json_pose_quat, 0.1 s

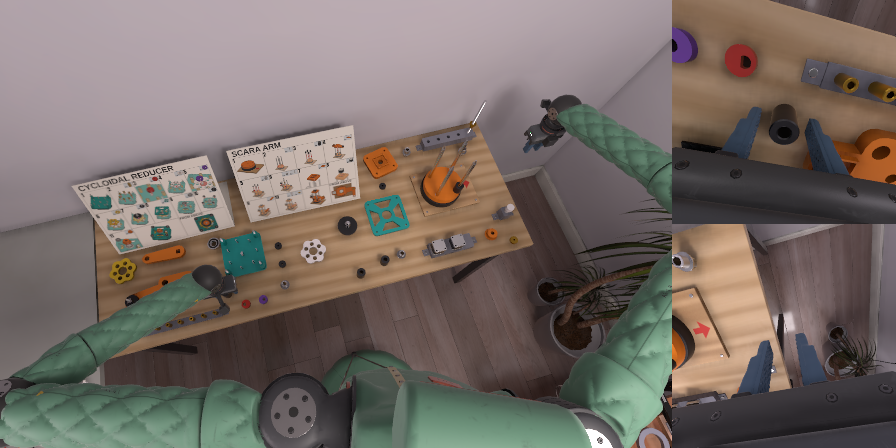R 936 -436 180, 1 0 -100, 33 -94 1, 28. L 376 574 28, 0 0 -100, -33 94 0, 52. Base. Camera 170 178 1329, 35 3 -94, 8 -100 0
{"right": {"position": [0.936, -0.436, 0.180], "rotation": [0.003, 0.986, 0.170, 0.002], "gripper": 0.028}, "left": {"position": [0.376, 0.574, 0.028], "rotation": [0.001, -0.170, 0.985, -0.001], "gripper": 0.052}, "base": [0.000, 0.000, 0.000]}

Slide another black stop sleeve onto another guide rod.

{"right": {"position": [0.936, -0.436, 0.181], "rotation": [0.003, 0.986, 0.170, 0.003]}, "left": {"position": [0.376, 0.574, 0.025], "rotation": [0.002, -0.169, 0.986, -0.001]}}
